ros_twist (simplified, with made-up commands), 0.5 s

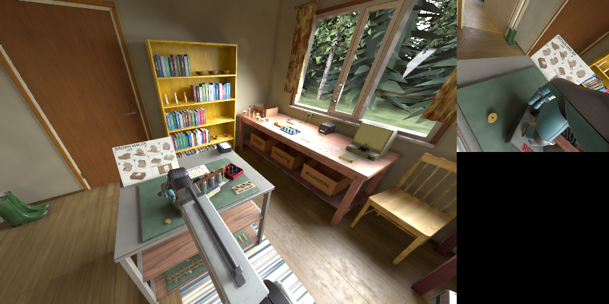R 668 -8 173, 1 -1 -100, 98 18 0, 37, tips 15 21 121, 24 73 123, 7 74 123, -9 32 78, -18 32 70. Base. Camera 24 115 797, 67 -54 -51, -63 -78 0

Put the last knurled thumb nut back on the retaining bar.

twist: {linear: {x: -0.010, y: 0.070, z: -0.105}, angular: {x: -0.01, y: 0.01, z: 0.26}}
gripper: {position: 0.038}
thumb: {thumb_x: 0.000, thumb_y: 0.000, thumb_z: 0.000}
index: {index_x: 0.000, index_y: 0.000, index_z: 0.000}
middle: {middle_x: 0.000, middle_y: 0.000, middle_z: 0.000}
ring: {ring_x: 0.000, ring_y: 0.000, ring_z: 0.000}
little: {little_x: 0.000, little_y: 0.000, little_z: 0.000}
cmd_vel: {linear: {x: 0.000, y: 0.000}, angular: {z: 0.000}}
